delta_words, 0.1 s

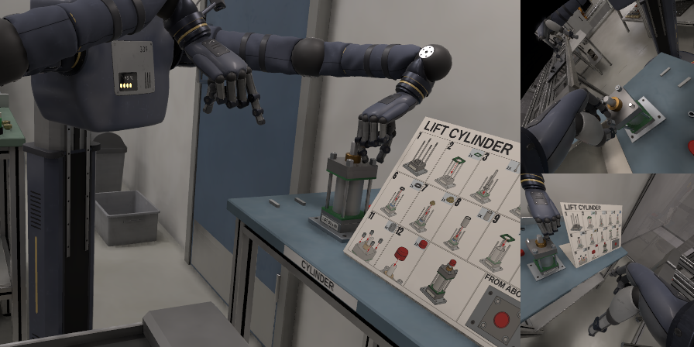R -32 173 1030, 15 97 21, 81 0 -59, 72, tips 15 -12 123, 15 106 124, 6 44 74, -10 40 66, -21 39 60. L 253 260 1169, 1 100 -6, 93 1 37, 8, tips 15 -30 124, 16 -64 125, 7 -43 72, -10 -41 63, -21 -38 57. Base. Camera 427, 2 26 97, 100 -9 0

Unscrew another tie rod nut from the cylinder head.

R away 1 close 1t500500500i500500500m500500501r500500500l500500501 L right 1 away 1 tipaway 0 open 1t500500500i500500500m500500501r500500501l500499501 B500500500
